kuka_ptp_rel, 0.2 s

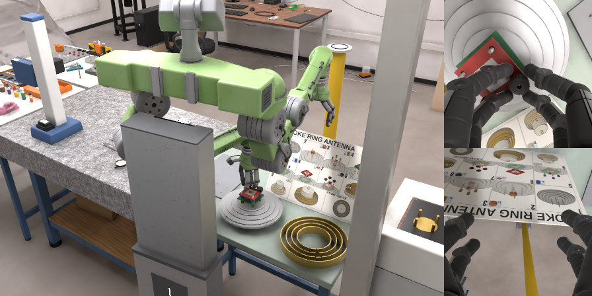R joints 2 26 87 1 117 151 25, 590 -215 344, 0 0 -100, 0 100 0, 100, tips 18 -58 146, 18 58 147, -18 58 147, -18 -58 147. L joints -41 -30 73 66 53 -139 -42, 349 -39 124, 0 0 -100, 73 69 0, 11, tips 18 14 146, 18 -14 147, -18 -13 147, -18 14 147. Torso joints 832. Base. Camera -971 -641 1139, 76 41 -50, 47 -88 -2

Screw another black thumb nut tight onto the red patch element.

R: PTP_REL {A1 0.05, A2 0.04, A3 -0.08, A4 0.02, A5 0.04, A6 -0.03, A7 -0.02}
R: GRIP(100.4)
L: PTP_REL {A1 0.05, A2 -2.14, A3 4.83, A4 -4.54, A5 -2.36, A6 3.25, A7 22.64}
L: GRIP(11.6)
